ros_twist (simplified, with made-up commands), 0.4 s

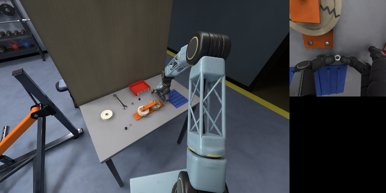R 793 -81 8, 12 6 -99, 90 42 13, 12, tips 0 -19 158, 30 100 174, 0 16 160, -30 100 174. Camera 22 191 789, 72 -11 -69, -15 -99 0

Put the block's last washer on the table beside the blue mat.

twist: {linear: {x: 0.000, y: 0.000, z: 0.000}, angular: {x: 0.00, y: 0.00, z: 0.00}}
gripper: {position: 0.011}
thumb: {thumb_x: 0.000, thumb_y: -0.006, thumb_z: 0.003}
index: {index_x: 0.000, index_y: 0.000, index_z: 0.000}
middle: {middle_x: 0.000, middle_y: 0.015, middle_z: 0.007}
ring: {ring_x: 0.000, ring_y: 0.000, ring_z: 0.000}
